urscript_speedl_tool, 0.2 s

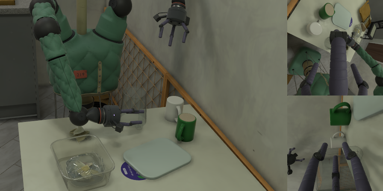R 41 778 1291, 94 11 33, 9 84 -53, 43. L 159 534 1510, -15 79 -59, -2 -60 -80, 102. Camera 867, 4 47 88, 100 -8 0

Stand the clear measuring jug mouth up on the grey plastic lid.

speedl(in_tool([-0.003, -0.001, 0.060, 0.01, -0.02, 0.05]), a=5) # right
rq_move(148) # right
speedl(in_tool([0.000, 0.000, 0.000, 0.00, 0.00, 0.00]), a=5) # left
rq_move(1) # left
